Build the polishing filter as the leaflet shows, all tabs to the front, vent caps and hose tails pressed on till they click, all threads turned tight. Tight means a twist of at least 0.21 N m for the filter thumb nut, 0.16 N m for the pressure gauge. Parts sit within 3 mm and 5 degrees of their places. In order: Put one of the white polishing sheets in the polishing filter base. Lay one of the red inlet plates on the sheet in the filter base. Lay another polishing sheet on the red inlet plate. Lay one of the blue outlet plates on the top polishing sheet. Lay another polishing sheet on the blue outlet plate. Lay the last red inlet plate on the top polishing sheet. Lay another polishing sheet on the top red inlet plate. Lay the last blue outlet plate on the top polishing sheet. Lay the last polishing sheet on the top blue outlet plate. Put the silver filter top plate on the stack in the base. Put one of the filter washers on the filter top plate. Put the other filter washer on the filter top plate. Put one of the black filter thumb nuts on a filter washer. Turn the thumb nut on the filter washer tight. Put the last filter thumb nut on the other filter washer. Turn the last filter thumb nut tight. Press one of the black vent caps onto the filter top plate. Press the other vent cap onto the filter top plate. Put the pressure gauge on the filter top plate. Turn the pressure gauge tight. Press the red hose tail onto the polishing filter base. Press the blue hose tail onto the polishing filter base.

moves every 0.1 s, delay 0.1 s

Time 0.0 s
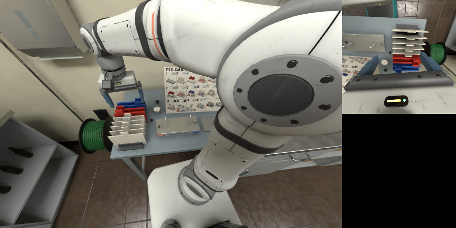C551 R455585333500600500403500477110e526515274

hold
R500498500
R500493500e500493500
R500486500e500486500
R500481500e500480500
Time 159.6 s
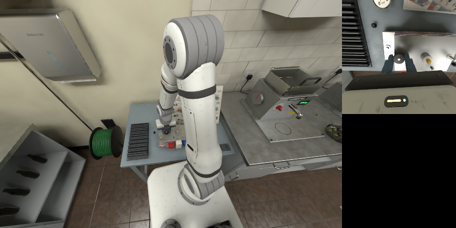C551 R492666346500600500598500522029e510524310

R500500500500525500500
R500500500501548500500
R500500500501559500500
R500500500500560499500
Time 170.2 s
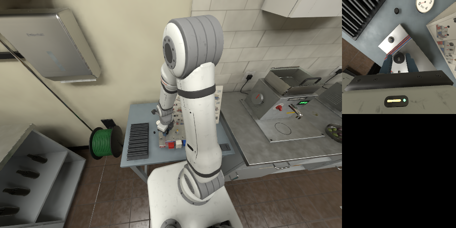C551 R492666346501600499533500594035e509524310

R500500500500440501500
R500500500500440500500
R500500500499440500500
R500499500499440500500
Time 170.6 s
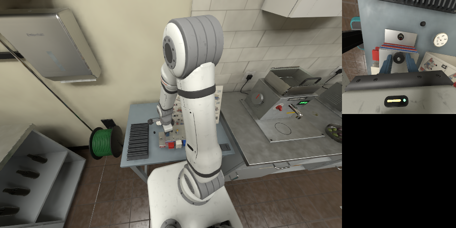C551 R492666346501600500447500585035e509524310

R501500500500440500500
R500500500500440501500
R500500499499440501500
R500500500499440500500
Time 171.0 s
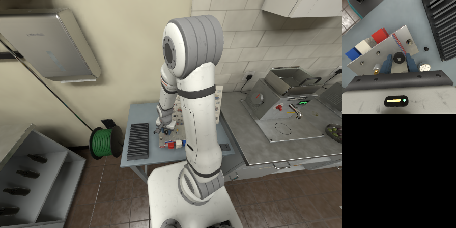C551 R492666346500600500401500513035e509524310

R500500500500440500500
R500500500500440500500
R500499500500440500500
R500499500500440500500
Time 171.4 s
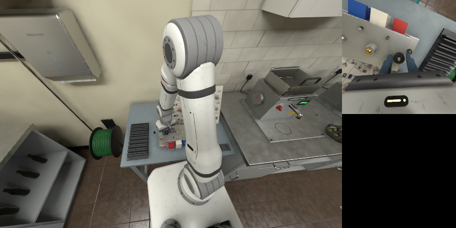C551 R492666346501600500427500431035e509524310

R500500500500441501500
R500500500499441500500
R500500500499440500500
R500500500500440500500
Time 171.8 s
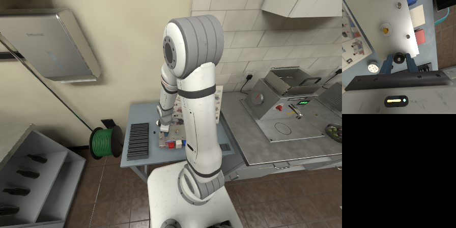C551 R492666346500600500495500400035e509524310

R501500500500440501500
R500500500500440501500
R500500500500440500500
R500500499500440500500
